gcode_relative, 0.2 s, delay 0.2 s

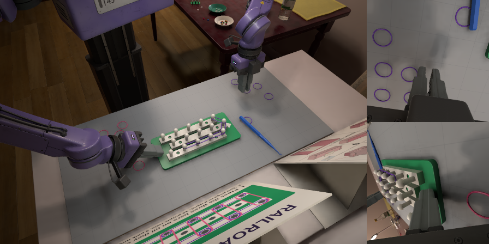R 444 -158 32, 20 76 -62, -15 -61 -78, 0. L 439 210 54, 14 -4 -99, -26 -97 1, 9. Base. Camera 760 -313 612, -48 38 -79, 64 77 -1

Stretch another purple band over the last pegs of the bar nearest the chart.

T1 G91 G1 X0.0 Y0.0 Z0.0 A0.0 B0.0 C0.0 S0.3
T2 G91 G1 X-0.2 Y0.4 Z-9.8 A0.0 B0.0 C0.0 S9.6
